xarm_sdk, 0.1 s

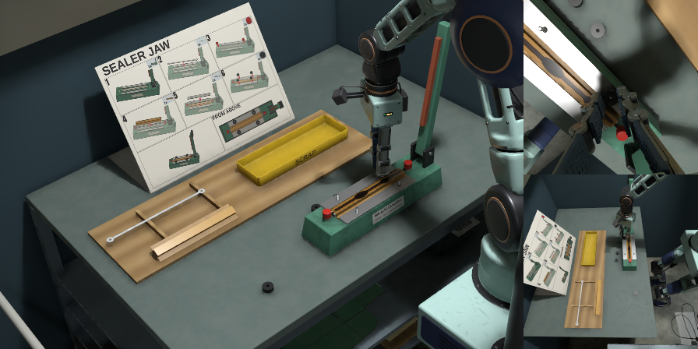R 461 -106 90, 0 0 -100, 89 -46 0, 21. Base. Camera -523 875 1151, 65 -45 -61, -61 -79 -8
arm.set_servo_cartesian([460.8, -106.1, 90.1, 179.9, 0.1, 62.6])
arm.set_gripper_position(127)
base.move(0.0, 0.0, 0.0)

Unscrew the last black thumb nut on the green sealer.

arm.set_servo_cartesian([460.6, -105.8, 89.9, 179.9, 0.1, 50.6])
arm.set_gripper_position(221)
base.move(0.1, -0.1, 0.0)
